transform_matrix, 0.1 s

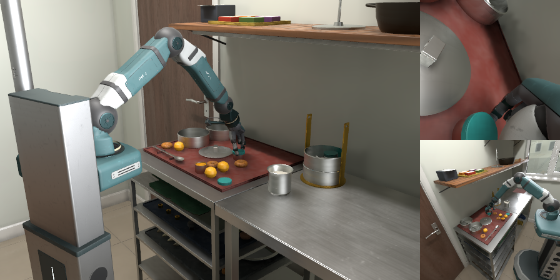R 672 -116 44, -8 -25 -97, 98 17 -12, 30, tips 15 16 124, 15 77 125, 7 44 65. Base. Camera -692 -980 636, 76 57 -32, 59 -80 -2
matrix: -0.190 0.978 -0.080 0.672 0.954 0.165 -0.248 -0.116 -0.230 -0.124 -0.965 0.044; gripper: 0.030; thumb: 0.015 0.016 0.124; index: 0.015 0.077 0.125; middle: 0.007 0.044 0.065
base: 0.000 0.000 0.000

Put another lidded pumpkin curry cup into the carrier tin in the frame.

matrix: -0.189 0.979 -0.082 0.671 0.955 0.163 -0.248 -0.115 -0.229 -0.125 -0.965 0.056; gripper: 0.015; thumb: 0.015 0.029 0.122; index: 0.016 0.063 0.123; middle: 0.007 0.045 0.063
